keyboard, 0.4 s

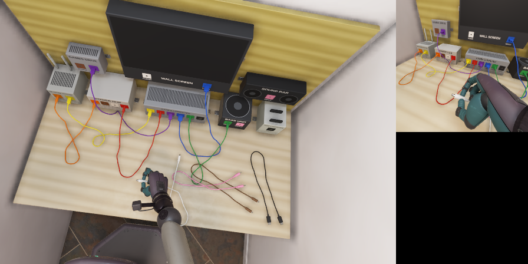R -101 1024 137, -52 85 13, 14 -6 99, 0, tips 18 36 106, 20 56 108, 7 45 62, -10 43 55, -22 42 50. Base. Camera 1158, 10 94 32, 99 -11 0

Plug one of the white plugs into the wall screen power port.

> a3 r14 w47 i3 e15 l2 thumb 1 -1 1
